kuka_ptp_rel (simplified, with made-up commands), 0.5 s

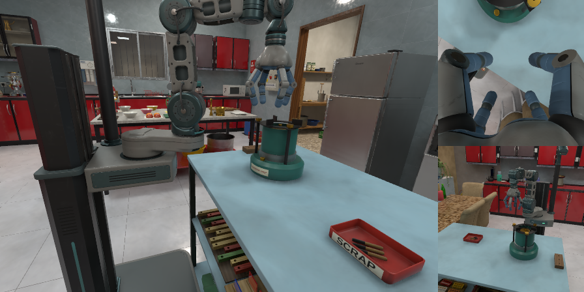R joints 26 -3 -12 103 -1 89 74, 458 -174 324, 1 0 -100, -10 -99 0, 85, tips 0 -53 157, 52 0 158, 0 51 158, -52 0 157. Torso joints 579. Base. Camera 72 -758 374, 33 90 -29, 94 -34 2

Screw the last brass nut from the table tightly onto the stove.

PTP_REL {A1 2.53, A2 -0.25, A3 -2.12, A4 0.14, A5 -4.27, A6 1.82, A7 -5.81}
GRIP(90.1)
